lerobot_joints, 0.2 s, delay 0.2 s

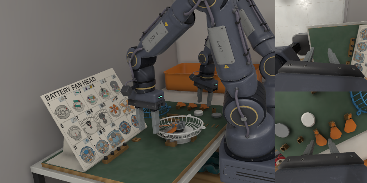R joints 4 32 -27 109 -5 23 87, 436 -380 53, 17 -5 -98, 93 -31 17, 47. L joints 14 5 13 122 -26 55 -84, 342 260 184, 0 0 -100, 99 -15 0, 47. Torso joints 520. Base. Camera -223 1109 590, 55 -79 -27, -83 -54 -11
{"right_j1.pos": 3.5, "right_j2.pos": 32.1, "right_j3.pos": -27.4, "right_j4.pos": 109.2, "right_j5.pos": -5.4, "right_j6.pos": 22.8, "right_j7.pos": 86.6, "right_grip.pos": 42, "left_j1.pos": 13.8, "left_j2.pos": 5.4, "left_j3.pos": 13.1, "left_j4.pos": 121.8, "left_j5.pos": -26.3, "left_j6.pos": 55.4, "left_j7.pos": -83.9, "left_grip.pos": 43, "t1.pos": 519.9, "forward.pos": 0.0, "left.pos": 0.0, "turn_left.pos": 0.0}

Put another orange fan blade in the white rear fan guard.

{"right_j1.pos": 5.2, "right_j2.pos": 35.2, "right_j3.pos": -26.4, "right_j4.pos": 108.2, "right_j5.pos": -4.3, "right_j6.pos": 20.7, "right_j7.pos": 86.3, "right_grip.pos": 6, "left_j1.pos": 13.8, "left_j2.pos": 5.4, "left_j3.pos": 13.1, "left_j4.pos": 121.8, "left_j5.pos": -26.3, "left_j6.pos": 55.4, "left_j7.pos": -83.9, "left_grip.pos": 43, "t1.pos": 519.9, "forward.pos": 0.0, "left.pos": -0.1, "turn_left.pos": 0.0}
